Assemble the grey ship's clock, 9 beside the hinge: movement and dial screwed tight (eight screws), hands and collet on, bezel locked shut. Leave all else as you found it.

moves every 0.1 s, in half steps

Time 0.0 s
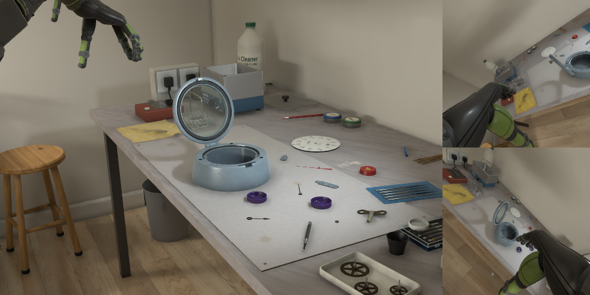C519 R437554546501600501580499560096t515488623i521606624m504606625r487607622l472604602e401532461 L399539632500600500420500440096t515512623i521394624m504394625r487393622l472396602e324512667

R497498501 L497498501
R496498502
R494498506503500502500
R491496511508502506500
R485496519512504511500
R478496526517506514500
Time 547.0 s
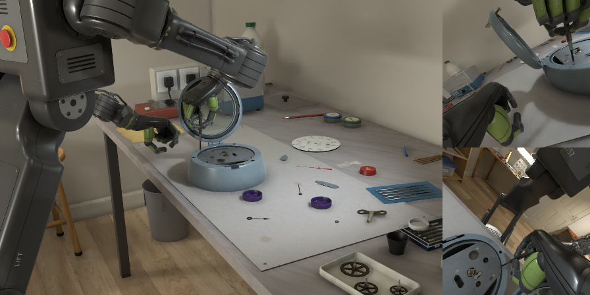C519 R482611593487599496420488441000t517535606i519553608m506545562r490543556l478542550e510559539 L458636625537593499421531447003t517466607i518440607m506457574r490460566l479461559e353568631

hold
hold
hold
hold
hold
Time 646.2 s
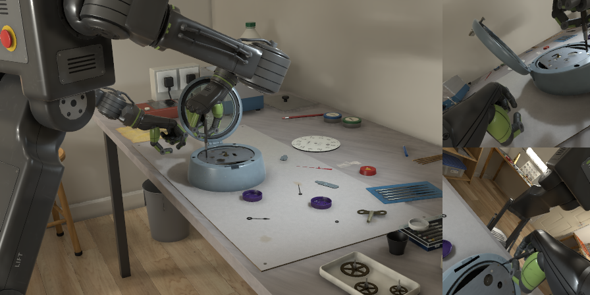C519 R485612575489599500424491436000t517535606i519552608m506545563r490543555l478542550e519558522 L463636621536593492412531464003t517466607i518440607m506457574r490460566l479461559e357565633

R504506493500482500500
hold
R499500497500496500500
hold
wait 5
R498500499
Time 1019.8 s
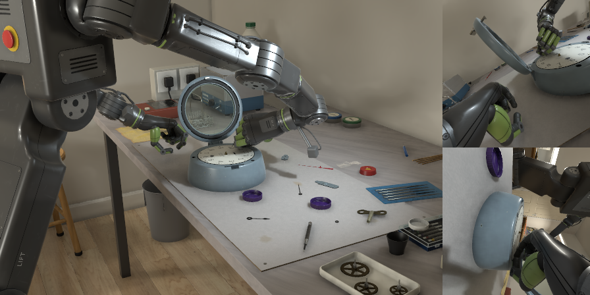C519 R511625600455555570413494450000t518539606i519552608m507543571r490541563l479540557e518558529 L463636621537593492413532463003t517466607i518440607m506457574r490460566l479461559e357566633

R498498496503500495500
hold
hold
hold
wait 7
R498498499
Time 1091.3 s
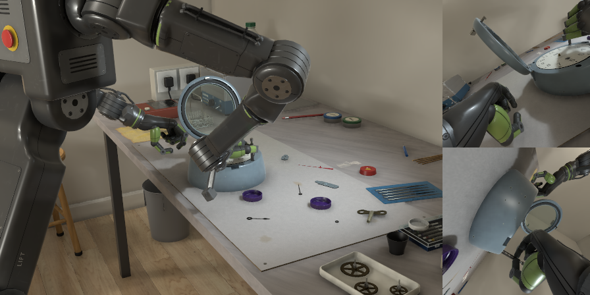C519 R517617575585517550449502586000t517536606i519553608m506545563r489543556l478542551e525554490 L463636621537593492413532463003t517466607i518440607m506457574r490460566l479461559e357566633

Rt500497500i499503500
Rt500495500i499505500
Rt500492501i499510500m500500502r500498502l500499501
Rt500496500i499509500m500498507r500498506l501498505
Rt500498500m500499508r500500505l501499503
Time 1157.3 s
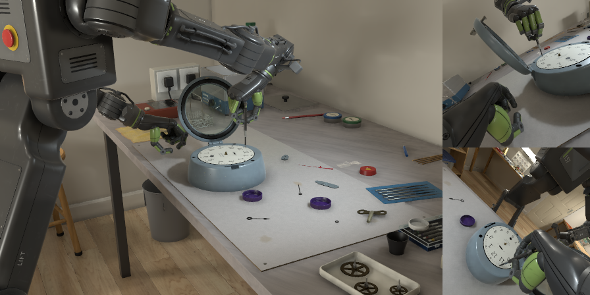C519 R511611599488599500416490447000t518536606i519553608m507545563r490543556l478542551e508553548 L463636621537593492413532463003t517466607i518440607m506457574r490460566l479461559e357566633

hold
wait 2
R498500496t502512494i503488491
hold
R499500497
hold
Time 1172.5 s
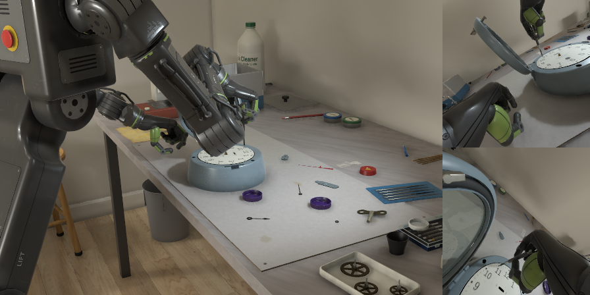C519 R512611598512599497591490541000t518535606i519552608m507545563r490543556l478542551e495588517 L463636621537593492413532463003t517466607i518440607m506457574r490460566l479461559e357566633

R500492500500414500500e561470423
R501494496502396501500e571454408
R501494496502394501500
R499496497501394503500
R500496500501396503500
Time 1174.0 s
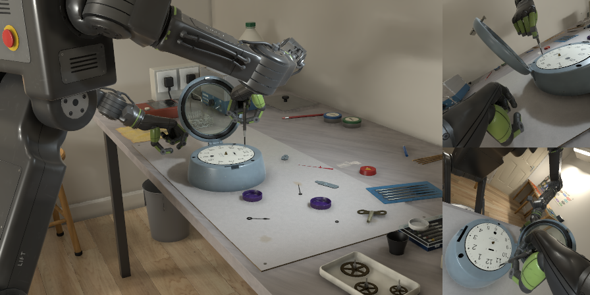C519 R511610599490599508400490500000t518535606i519552608m507545563r490543556l478542551e518559526 L463636621537593492412531463003t517466607i518440607m506457574r490460566l479461559e357566633

R497498498500394500500
R497498498498424499500
hold
R501498496499494497500
hold
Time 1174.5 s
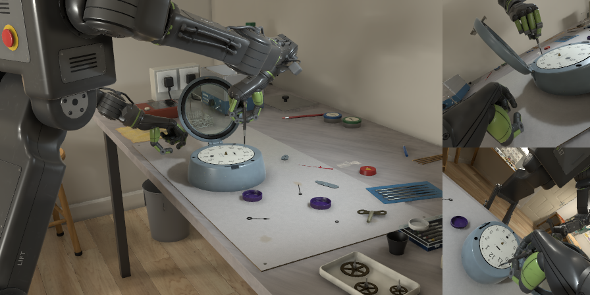C519 R511610599488599503410490458000t518535606i519552608m507545563r490543556l478542551e512553544 L463636621537593492413532463003t517466607i518440607m506457574r490460566l479461559e357566633

R501498496
hold
hold
hold
hold
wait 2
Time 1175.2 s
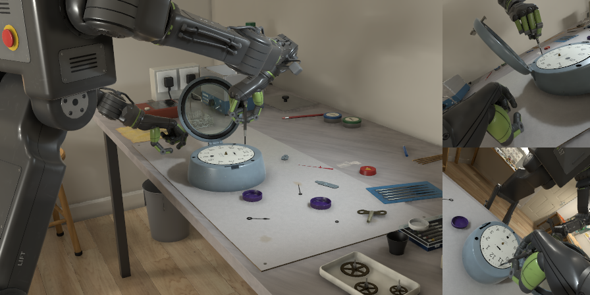C519 R511610599488599503410490458000t518535606i519552608m507545563r490543556l478542551e512553544 L463636621537593492413532463003t517466607i518440607m506457574r490460566l479461559e357566633

hold
hold
R498500499500504500500
R498502499500508500500
R499502497500508500500
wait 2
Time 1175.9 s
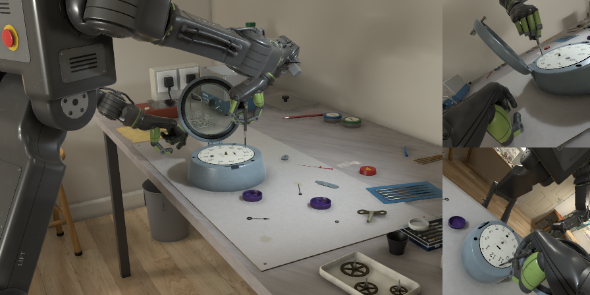C519 R511611599488599503408490462000t518535606i519552608m507545563r490543556l478542551e512554543 L463636621537593492413532463003t517466607i518440607m506457574r490460566l479461559e357566633

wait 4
Rt501512494i503488491
hold
R498498499
R498500499
hold
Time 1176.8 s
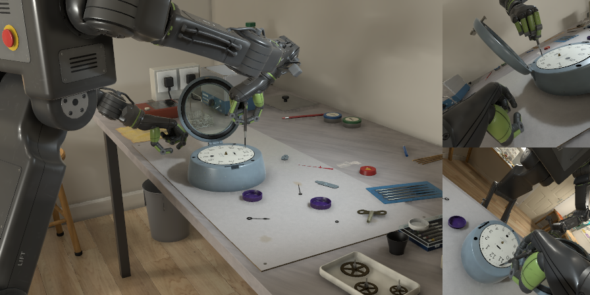C519 R511611599488599503408490462000t518535606i519552608m507545563r490543556l478542551e512554543 L463636621537593492413532463003t517466607i518440607m506457574r490460566l479461559e357566633

R499498497
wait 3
R498500496
hold
R498502496
hold
hold
R499502497
hold
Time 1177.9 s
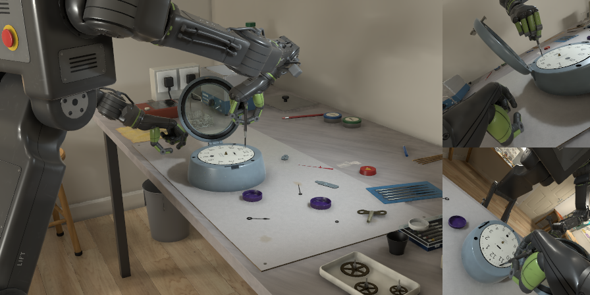C519 R511611599488599503408490462000t518535606i519552608m507545563r490543556l478542551e512554543 L463636621537593492413532463003t517466607i518440607m506457574r490460566l479461559e357566633

hold
hold
R499502497500530500500
R499502497500560500500e533522433
R501502496500572500500
R501502496500570500500
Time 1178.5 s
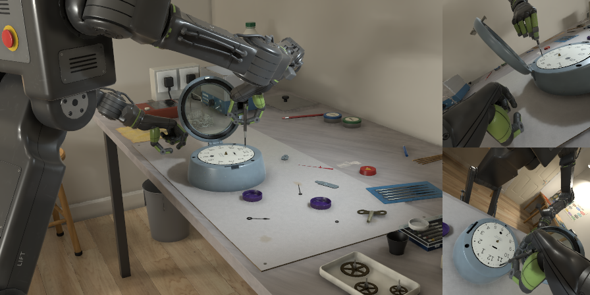C519 R511611599490599507401491496000t517535606i519553608m507545563r490543556l478542551e517557531 L463636621537593492413532463003t517466607i518440607m506457574r490460566l479461559e357566633

R499502497500544500500
R498502499502516501500
hold
hold
hold
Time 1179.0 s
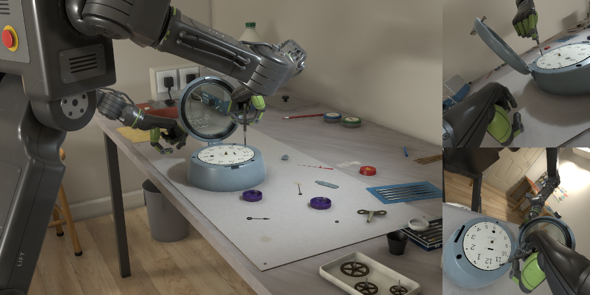C519 R511611600491599509402490515000t517535606i519553608m507545563r490543556l478542551e519560525 L463636621537593492413532463003t517466607i518440607m506457574r490460566l479461559e357566633

hold
R501502496500532500500
R501502496498562499500
R502502494500572500500e516510419
R501502496502568501500
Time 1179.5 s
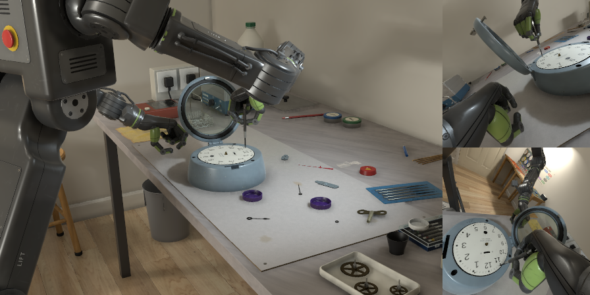C519 R512611599496599511413491548000t517535606i519552608m507545563r490543556l478542551e521562513 L463636621537593492413532463003t517466607i518440607m506457574r490460566l479461559e357566633

R499500497502544501500
R498500499500516500500
hold
hold
hold
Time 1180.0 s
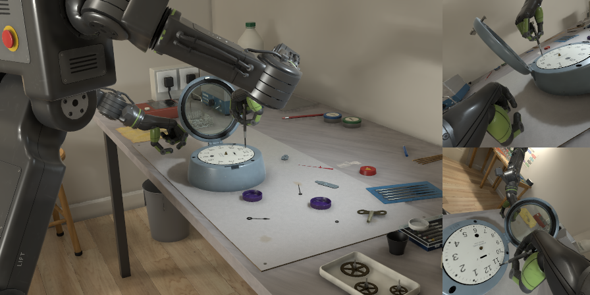C519 R512611599498599512424490564000t517535606i519552608m507545563r490543556l478542551e522562507 L463636621537593492413532463003t517466607i518440607m506457574r490460566l479461559e357566633

hold
R498502496500534500500
R499504497500562500500
R498504496500546500500
hold
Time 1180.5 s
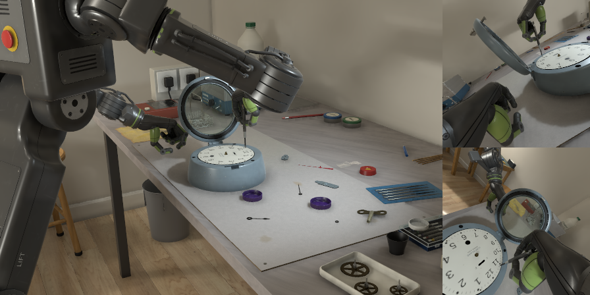C519 R512611599501599512446490584000t517535606i519552608m507545563r490543556l478542551e522562500 L463636621537593492413532463003t517466607i518440607m506457574r490460566l479461559e357566633

hold
hold
hold
hold
R499504497498530499500
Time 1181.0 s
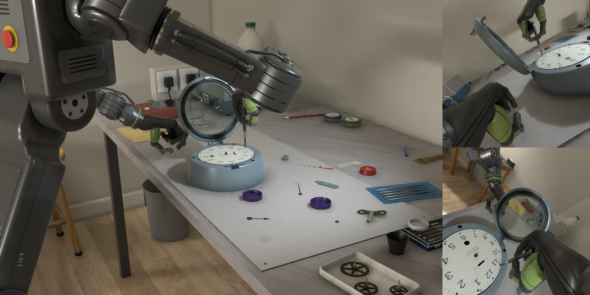C519 R513611599502599512449490585000t517535606i519553608m507545563r490543556l478542551e522562500 L463636621537593492413532463003t517466607i518440607m506457574r490460566l479461559e357566633

R501504496498562499500
R497504493500572500500
R496504495500568500500
R498502499500544500500
hold
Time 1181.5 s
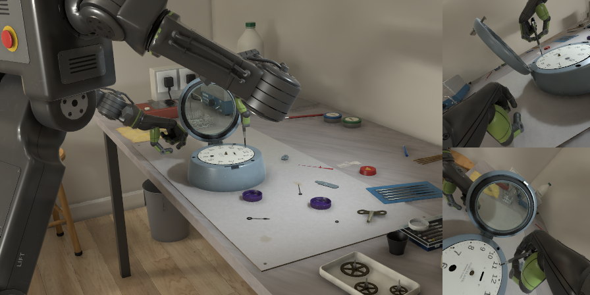C519 R513611599507599510498490600000t517535606i519553607m507545563r490543556l478542551e520564495 L463636621537593492413532463003t517466607i518440607m506457574r490460566l479461559e357566633

R500504500501504498500
hold
hold
hold
R497504498497524501500
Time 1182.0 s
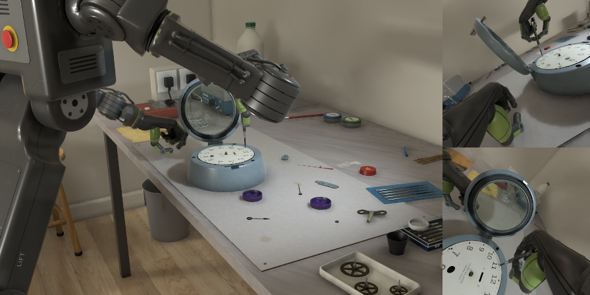C519 R513611599508599510501490599000t517535606i519553607m507545563r490543556l478542551e520565495 L463636621537593492413532463003t517466607i518440607m506457574r490460566l479461559e357566633

R498502496497550501500
R498502496500560500500
R497504498501556498500
R497502498501536498500
hold
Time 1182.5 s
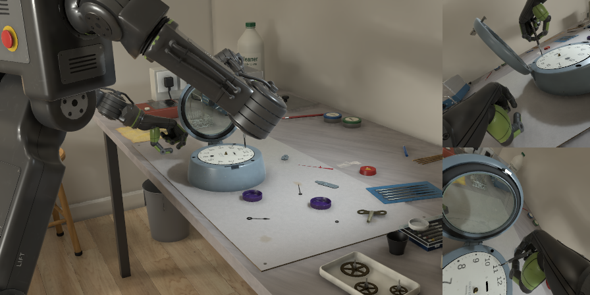C519 R513611598511599506542489590000t517535606i519552607m507545563r490543556l478542551e514574498 L463636621537593492413532463003t517466607i518440607m506457574r490460566l479461559e357566633

hold
R499504497498522499500
R499504497497544501500
R497504498499554502500
R497504498498552499500
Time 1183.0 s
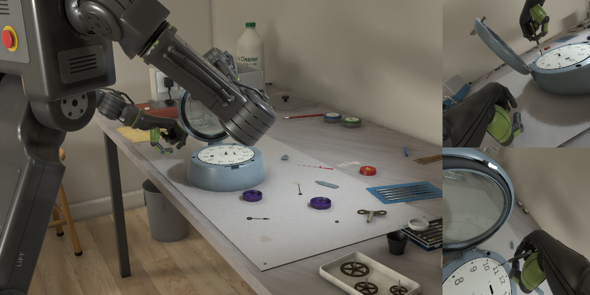C519 R513611598512599503567490573000t517535606i519552607m507545563r490543556l478542551e510578504 L463636621537593492413532463003t517466607i518440607m506457574r490460566l479461559e357566633

R498504499498532499500
R499504497
hold
hold
Rt503513494i503489493
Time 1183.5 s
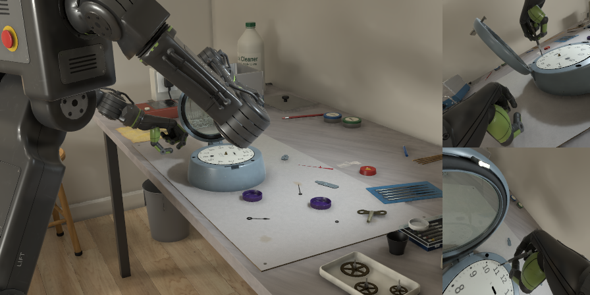C519 R513611598512599501573490567000t517535606i519552607m507545563r490543556l478542551e507581507 L463636621537593492413532463003t517466607i518440607m506457574r490460566l479461559e357566633

hold
R498504499500504500500
R498506499500524500500
R498506496498542499500
R498506496498552499500
